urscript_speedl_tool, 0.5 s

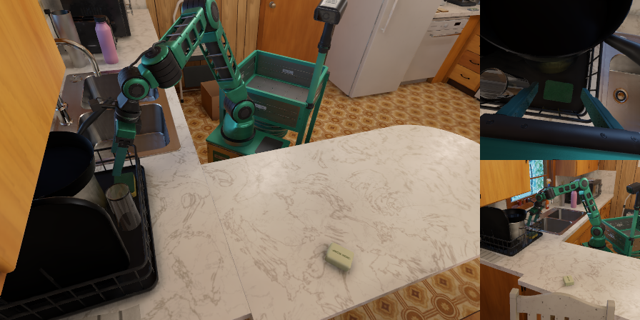R -364 608 615, -37 92 -13, -34 0 94, 98. Camera 752, 3 69 72, 100 -5 0

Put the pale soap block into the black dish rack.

speedl(in_tool([-0.124, -0.074, -0.152, 0.24, 0.44, -0.38]), a=5)
rq_move(60)
